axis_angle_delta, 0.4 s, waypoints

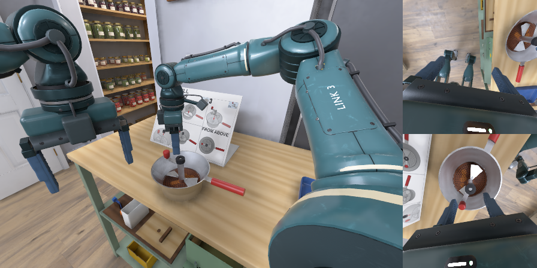R 507 -285 172, -1 0 -100, -85 52 1, 60. L 412 -60 251, 0 0 -100, 0 -100 0, 110. Base. Camera 100 -57 452, 69 -56 -47, -63 -78 0

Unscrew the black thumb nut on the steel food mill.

right position: -0.8 -0.6 -4.9; rotation: -0.58 -0.81 0.05 0.5; gripper: 4.4
left position: 0.0 0.0 0.0
base: 0.0 0.0 0.0
